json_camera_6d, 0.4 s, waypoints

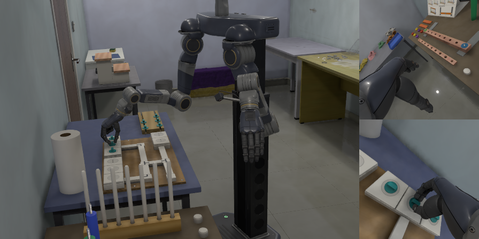R -322 101 1934, 5 94 33, -98 12 -18, 13, tips 15 33 124, 24 62 125, 7 61 125, -10 43 56, -22 41 51. L 224 107 1360, 6 94 32, 8 -33 94, 96, tips 15 12 123, 21 -106 124, 4 -106 125, -13 -107 122, -28 -104 102. Base. Camera 772, -6 -94 -33
{"right": {"position": [-0.322, 0.101, 1.934], "rotation": [0.215, 0.314, -0.925, -0.975, 0.122, -0.185], "gripper": 0.013, "thumb": [0.015, 0.033, 0.124], "index": [0.024, 0.062, 0.125], "middle": [0.007, 0.061, 0.125], "ring": [-0.010, 0.043, 0.056], "little": [-0.022, 0.041, 0.051]}, "left": {"position": [0.224, 0.107, 1.360], "rotation": [-0.995, 0.027, 0.093, 0.079, -0.326, 0.942], "gripper": 0.096, "thumb": [0.015, 0.012, 0.123], "index": [0.021, -0.106, 0.124], "middle": [0.004, -0.106, 0.125], "ring": [-0.013, -0.107, 0.122], "little": [-0.028, -0.104, 0.102]}, "base": [0.000, 0.000, 0.000]}

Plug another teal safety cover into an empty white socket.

{"right": {"position": [-0.326, 0.062, 1.960], "rotation": [0.215, 0.315, -0.925, -0.975, 0.121, -0.186], "gripper": 0.017, "thumb": [0.015, 0.030, 0.124], "index": [0.024, 0.063, 0.125], "middle": [0.006, 0.064, 0.125], "ring": [-0.010, 0.041, 0.063], "little": [-0.021, 0.039, 0.058]}, "left": {"position": [0.224, 0.107, 1.360], "rotation": [-0.995, 0.026, 0.092, 0.079, -0.326, 0.942], "gripper": 0.096, "thumb": [0.015, 0.012, 0.123], "index": [0.021, -0.106, 0.124], "middle": [0.004, -0.106, 0.125], "ring": [-0.013, -0.107, 0.122], "little": [-0.028, -0.104, 0.102]}, "base": [0.000, 0.000, 0.000]}
